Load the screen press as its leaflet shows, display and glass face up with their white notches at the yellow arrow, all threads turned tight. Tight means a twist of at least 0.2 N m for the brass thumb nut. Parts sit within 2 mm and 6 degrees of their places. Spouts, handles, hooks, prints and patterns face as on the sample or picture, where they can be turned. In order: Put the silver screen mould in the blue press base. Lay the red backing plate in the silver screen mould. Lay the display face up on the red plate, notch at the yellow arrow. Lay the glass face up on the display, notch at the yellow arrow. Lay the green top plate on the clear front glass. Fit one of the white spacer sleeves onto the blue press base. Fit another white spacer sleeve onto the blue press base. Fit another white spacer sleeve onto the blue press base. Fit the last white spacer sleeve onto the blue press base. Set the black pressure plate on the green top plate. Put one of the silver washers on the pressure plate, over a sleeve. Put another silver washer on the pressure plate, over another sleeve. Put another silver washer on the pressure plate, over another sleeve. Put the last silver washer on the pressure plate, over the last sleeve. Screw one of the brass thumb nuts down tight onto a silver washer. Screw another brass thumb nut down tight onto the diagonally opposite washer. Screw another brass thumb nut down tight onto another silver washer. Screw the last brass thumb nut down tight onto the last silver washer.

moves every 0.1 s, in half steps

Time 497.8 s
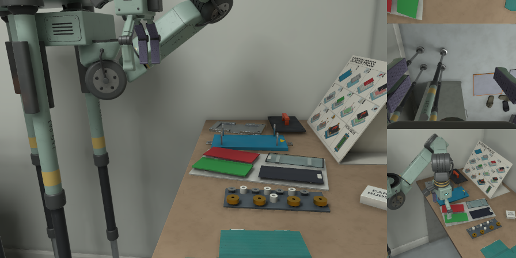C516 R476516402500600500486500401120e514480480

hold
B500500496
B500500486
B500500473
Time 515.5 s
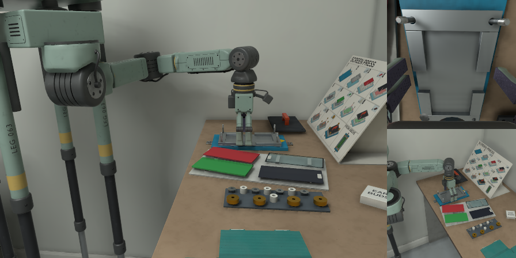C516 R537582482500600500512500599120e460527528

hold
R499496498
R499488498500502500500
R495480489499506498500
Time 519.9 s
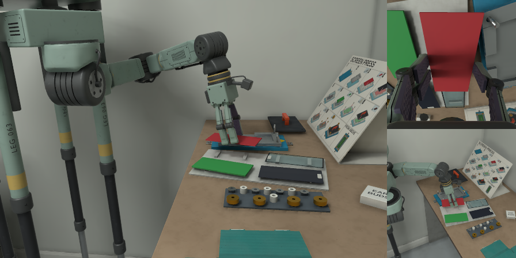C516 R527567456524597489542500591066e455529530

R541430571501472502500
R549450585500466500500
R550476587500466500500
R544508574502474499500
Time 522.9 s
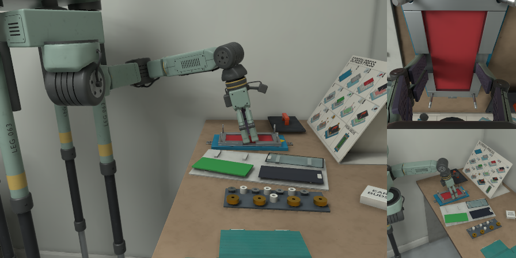C516 R542577480525597496513500599075e452533531

R513480438500504500500
R520482412500506500500
R525484391500508500500
R527488387500510500500
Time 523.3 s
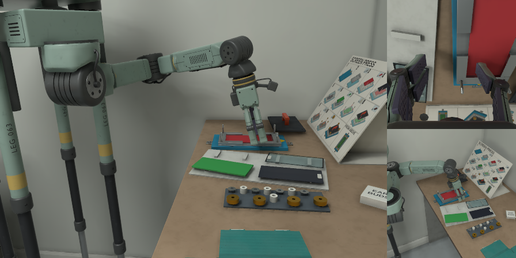C516 R545573465525597495517500599075e466529526

R526492383500510500500
R526494383500510500500
R526496383499508498500
R525500391499508498500
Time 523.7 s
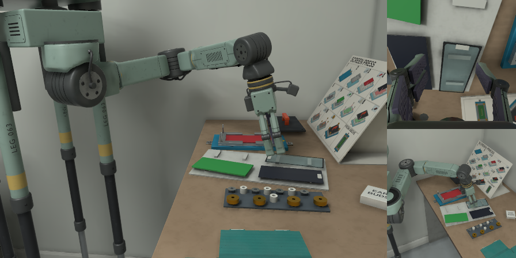C516 R551571439524597494524500597075e485525513

R522502400499508498500
R517504423499506498500
R512506450499504498500
R506506477
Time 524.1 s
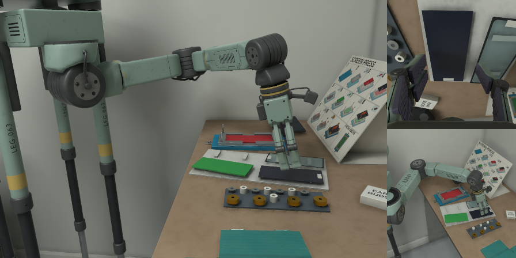C516 R556572419525597493529500596075e496524502

R503502493
hold
hold
hold
R500508500
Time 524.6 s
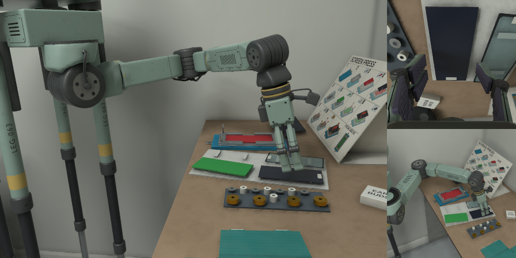C516 R556573418525597492529500596075e497524501

R500518500
R498524501
R498526501
R500522500
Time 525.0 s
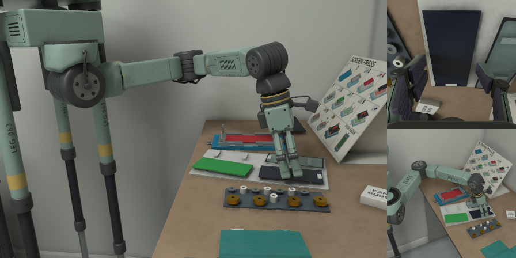C516 R556577418525597492529500596075e497526501

R500514500
R500508500
R500504500
hold
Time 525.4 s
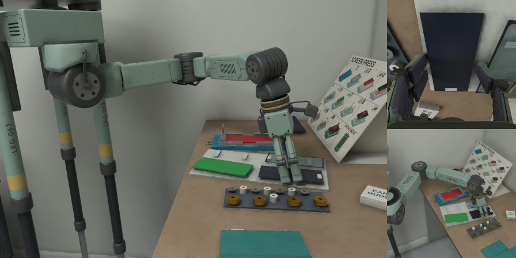C516 R556580418525597492529500596075e497528502

R500500500500502500486
R500500500
hold
hold
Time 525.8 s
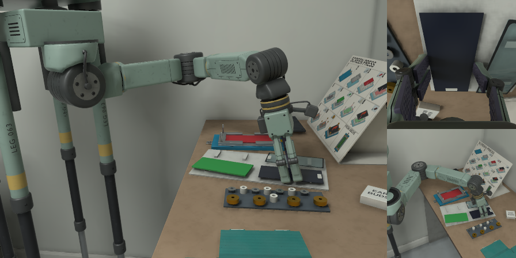C516 R556580418525597492530500595067e497528502

hold
hold
R500500500500500500493
R500500500500500500504
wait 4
R499490503
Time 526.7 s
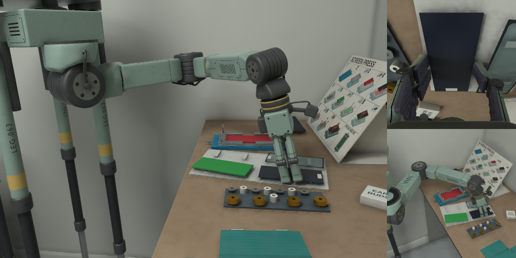C516 R556580418525597492530500595066e497528502

R497476509500498500500
R491458530500496500500e484490518
R487446552500494500500e469484533
R481444576501492502500
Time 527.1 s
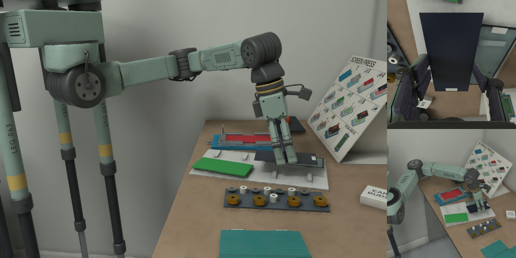C516 R554570426525596493527500596066e493525506

R476446592501490502500
R473452603501490502500
R474458607498490501500
R475468609500490500500
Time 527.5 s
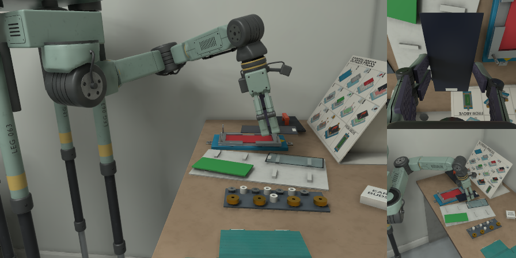C516 R548560449526596494519501598066e478521518

R478478610501492502500
R477488612501492502500
R478502610501492502500
R481524596
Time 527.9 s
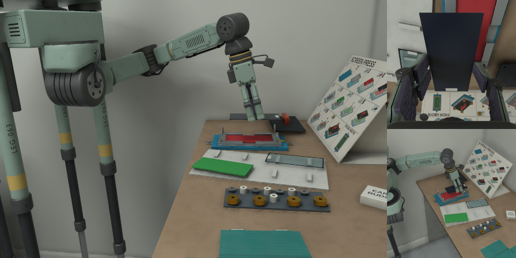C516 R543558473525597496514500599066e460523528

R486544572
R493562543
R498570518
R499556503
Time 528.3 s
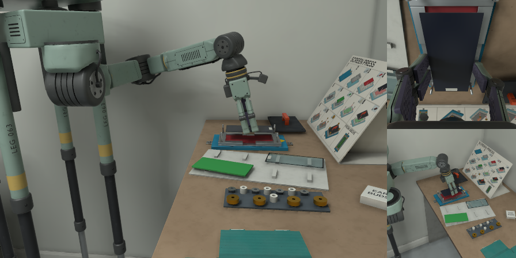C516 R542572481525597496514500599066e452531531

R500534500
R500516500
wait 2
R500500500
R500504500
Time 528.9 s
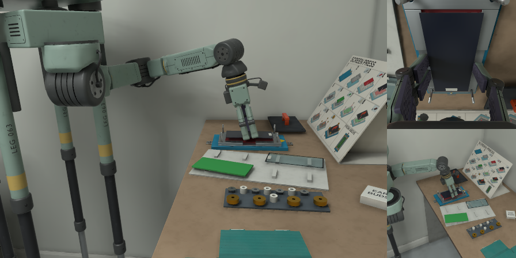C516 R542575481525597497514500599066e452533531

R500508500
R500508500
R500508500
R500508500e500512500
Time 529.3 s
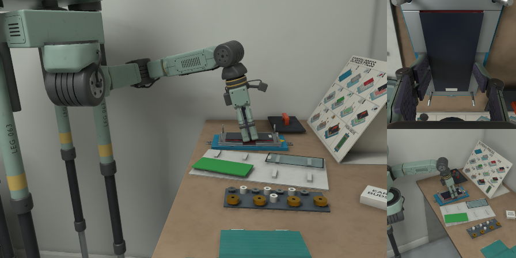C516 R542577481525597497514500599066e451534531

R500506500
R500504500
R498504501
hold
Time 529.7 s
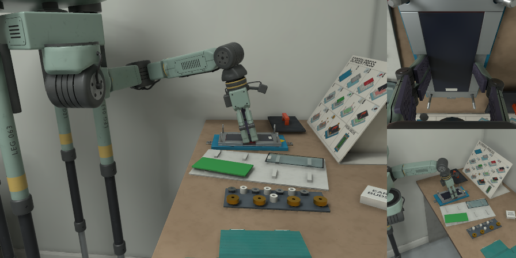C516 R542578481525597497514500599066e451535531

hold
R500500500
hold
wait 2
R500500500500500500510
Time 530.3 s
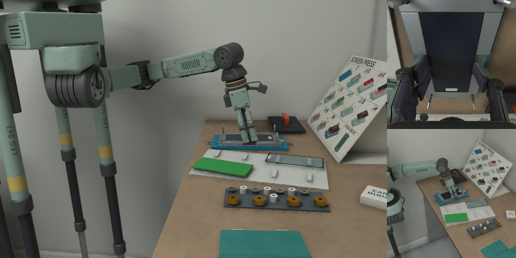C516 R541578481525597497514500599066e451535531

R500500500500500500509
hold
hold
R502498499
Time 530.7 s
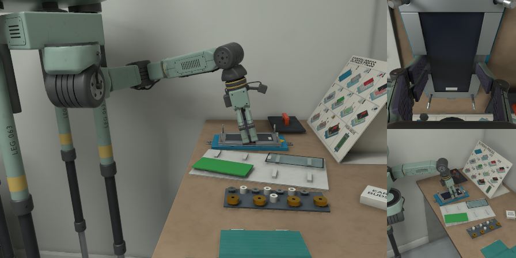C516 R542578481525597497514500599075e451535531

R501492497
R498486487
R499482467500504500500
R502482443500508500500
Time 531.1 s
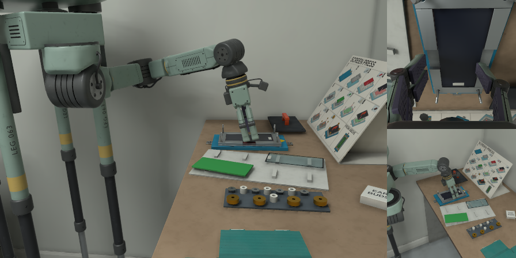C516 R542575476525597496515500599075e453534531

R508484419500512500500
R518486405499514498500
R531490404499514498500
R545492404500516500500
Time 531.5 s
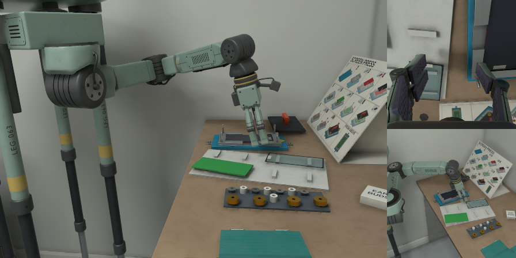C516 R547572456525597493526500597075e467530525

R559496413500514500500
R567500425500514500500
R565502443499512498500
R556504462499510498500
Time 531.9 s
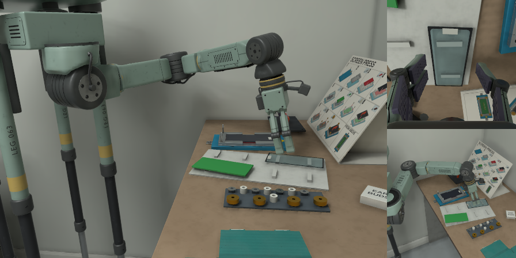C516 R560572441524597491535500594075e485528513

R539506478
R522506490499502498500
R509504496
hold
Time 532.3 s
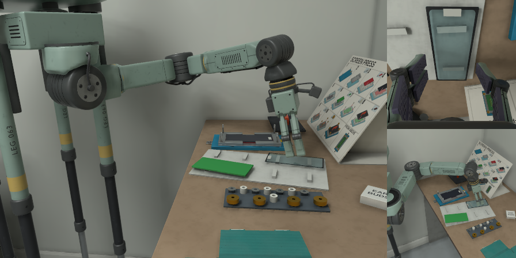C516 R565573438524597490537500593075e489528510

hold
hold
R498508501
R498516501
R500524500
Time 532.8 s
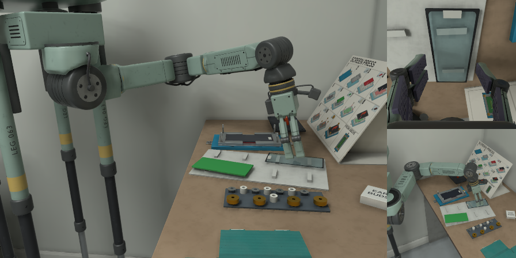C516 R564575439524597490537500593075e489529510

R500528500
R500522500
R500514500
R500508500
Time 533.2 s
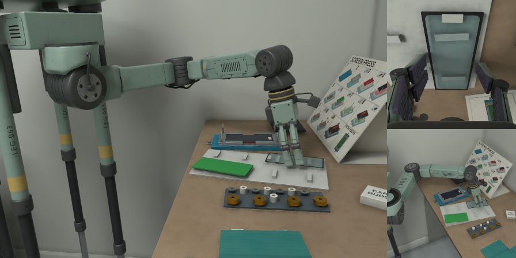C516 R564579438524597490537500593075e489532510

hold
hold
R501500502500500500486
hold
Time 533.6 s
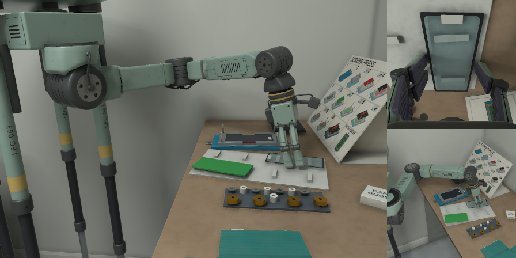C516 R565580439524597490537500593073e489532510

hold
hold
hold
hold
R500500500500500500493
R500500500500500500504
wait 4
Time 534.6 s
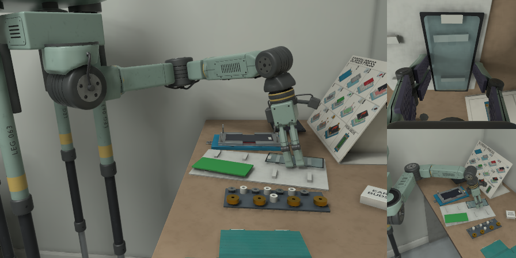C516 R565580439524597490537500593066e489532510

R498490501500504500500
R496478505500512500500
R491466516500530500500
R485460525500548500500e481498518
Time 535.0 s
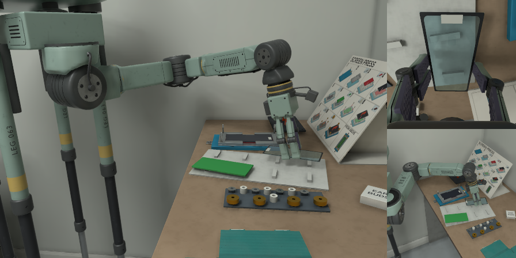C516 R564576440523597488547500588066e487530512

R483460531500564500500e477504520
R480464535500572500500
R478468539500578500500
R477474537501576502500
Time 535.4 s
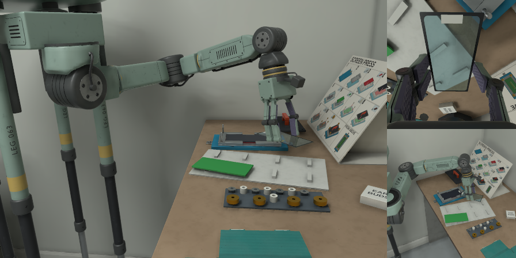C516 R559567449512597477589500546066e482531516

R479478536501578502500
R479480536500576500500
R478482539500576500500
R478484539500578500500
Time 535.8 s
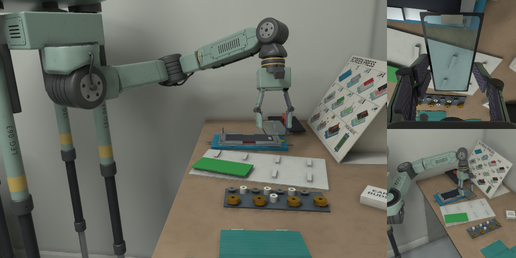C516 R554562457497596474599500490066e481531517

R478488539500578500500e492446503
R478488539502578499500e488416503
R478488539502576499500e489422498
R478494539500578500500e491436494
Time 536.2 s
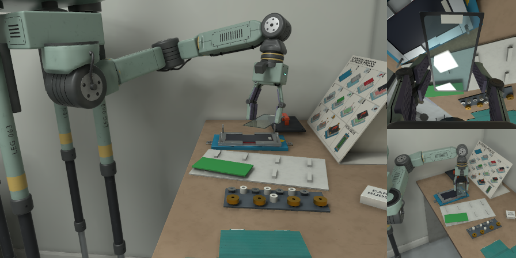C516 R549560465485597479581500442066e479517517

R479498541500578500500e493448493
R479498541500576500500e493456493
R478504539500576500500e493476497
R478512539500576500500e490476500
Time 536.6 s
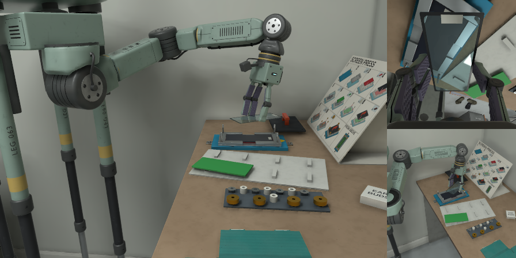C516 R544560475475597492528499404066e477509516

R480522538500574500500e488484503
R482534534500566500500
R489548522500542500500
R495554511502520499500
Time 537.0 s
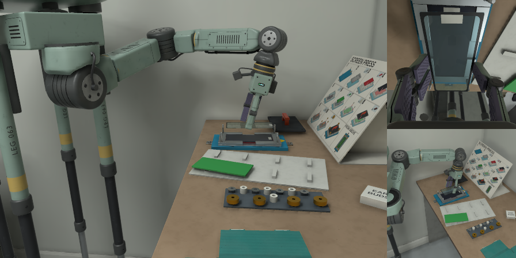C516 R541569481474597502489499401066e475509518

R499548503
R500534500
R501518497500500500500
hold
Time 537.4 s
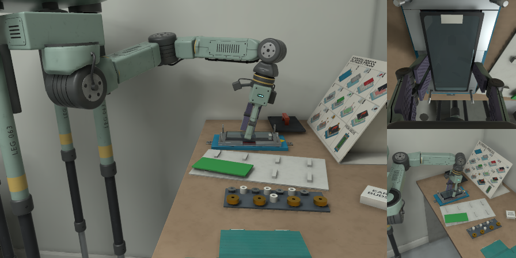C516 R541575481474597504487500401066e475513518

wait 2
R501500502
R501504502
R499508503
R498508501
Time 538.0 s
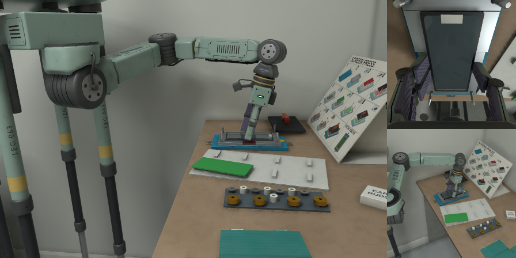C516 R541576481474597504487500401066e475513518

R500508500
R500506500
R500504500
R500504500
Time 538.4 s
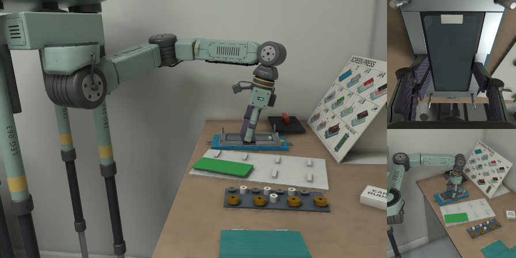C516 R541577481474597504487500401066e475514519

hold
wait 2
R500502500500500500510
R500504500500500500509
hold
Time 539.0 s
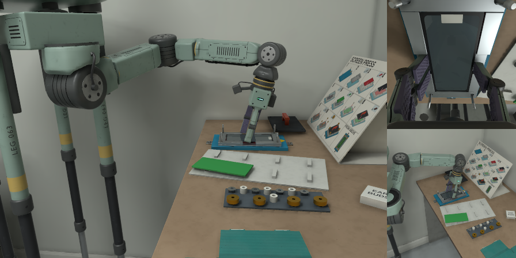C516 R541578481474597504487500401068e475514519

R500500500
R500494500
R499484498
R493476486500502500500
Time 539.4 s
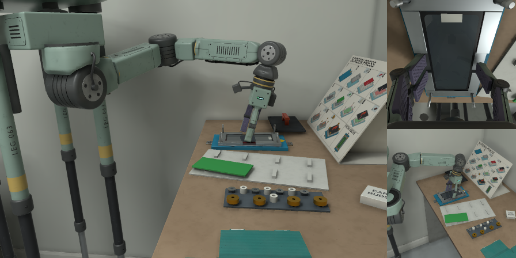C516 R541576481474597504487500401075e475514518

R484472465500506500500
R472474442500512500500
R459480419498516501500
R453488406498518501500
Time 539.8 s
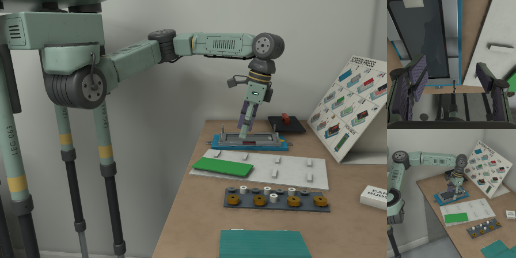C516 R535571469475597505479500402075e476510517

R449492401500520500500
R448496400500520500500e527488476
R449500397498520501500e535486469
R453504403498518501500
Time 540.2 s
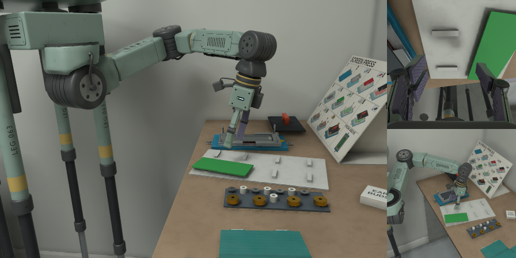C516 R524570447476597509464500407075e482508512

R460506421499514503500
R469508437498512501500
R479510459498508501500
R489508481
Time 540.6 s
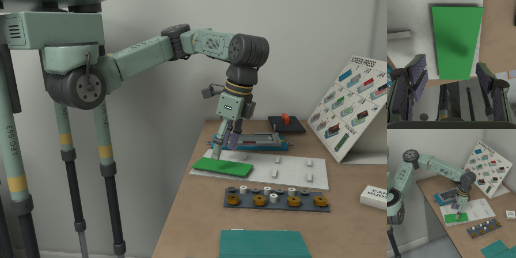C516 R517572433477597512456500410075e489508506

R495504493
R499500498
hold
hold
R502508499
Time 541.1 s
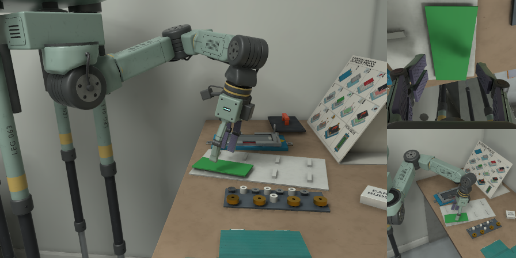C516 R516572432476597511456500410075e489508505

R502518499
R502526499
R501526502
R501520502
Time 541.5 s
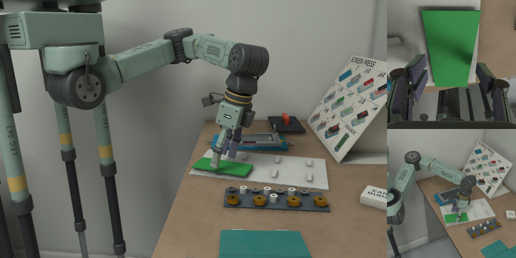C516 R516576432476596511456500410075e490511505

R500514500
R500508500
R500506500
hold
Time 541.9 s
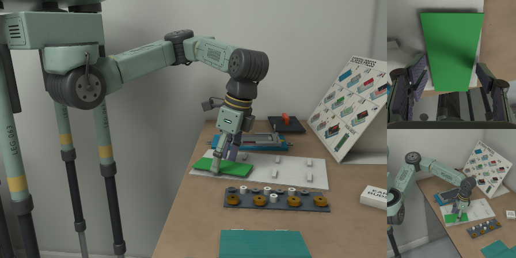C516 R516579432476597511456500410075e490512506

hold
R500500500500502500486
hold
hold
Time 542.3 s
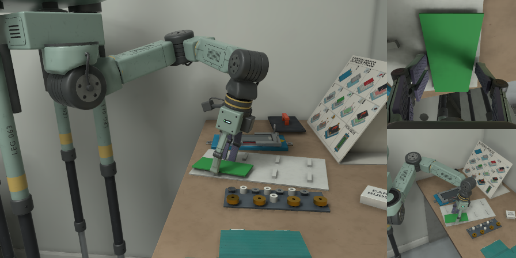C516 R516579432476597511455500411070e490512505

hold
hold
hold
R500500500500500500493
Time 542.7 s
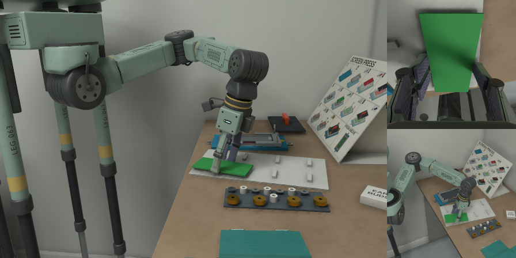C516 R516579432476597511455500411066e490512505

R500500500500500500504
hold
hold
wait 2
R502490506500498500500
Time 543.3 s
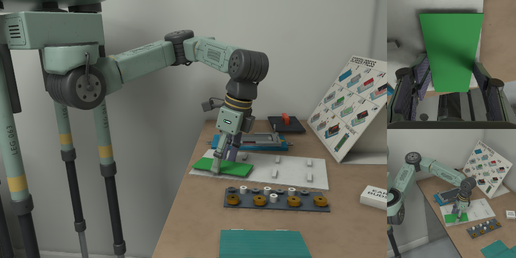C516 R516579432476596511455500411066e490512505

R507478517500496500500
R516462538500492500500
R528452558500490500500
R537448579500486500500
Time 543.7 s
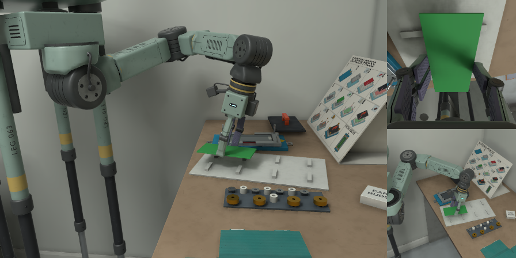C516 R521570442476597509461499408066e485509509

R542448590502482499500e456476528
R545452595502482499500e460478523
R549458597500482500500e468482517
R554470601501480502500
